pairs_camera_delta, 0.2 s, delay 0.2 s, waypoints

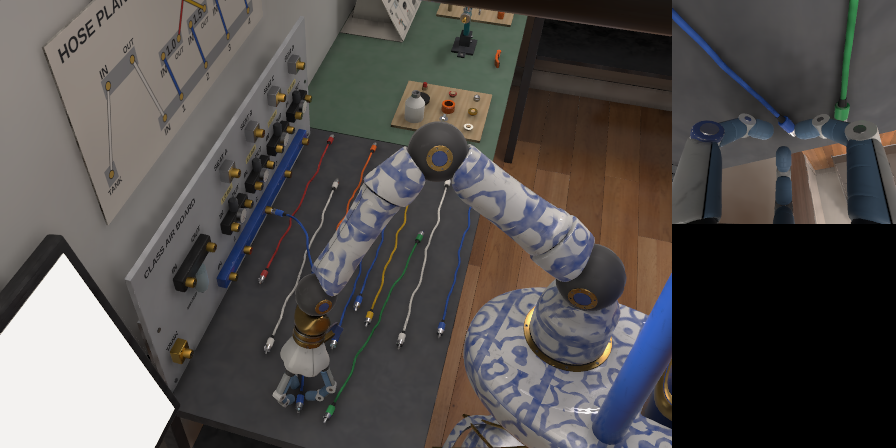R -74 333 1351, -16 83 53, 35 55 -76, 27, tips 0 -21 133, 19 11 133, -19 11 133. Base. Camera 2029, -1 -69 -72

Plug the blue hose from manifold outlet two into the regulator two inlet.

position x=+0 y=+7 z=+7 rotation rx=+0.0 ry=+0.7 rz=+0.7 grip=+1 index index_x=+0 index_y=+1 index_z=+0 middle middle_x=+1 middle_y=+0 middle_z=+0
